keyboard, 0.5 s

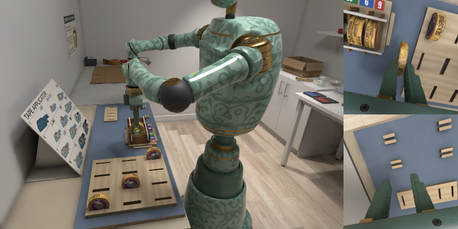R -201 426 1296, 1 100 1, 20 1 -98, 30. L -129 433 843, 1 100 -1, 21 -1 -98, 12. Base. Camera 602, 2 43 90, 100 -4 0

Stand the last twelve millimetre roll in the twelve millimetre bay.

L> a8 f2 w101 q1 x2
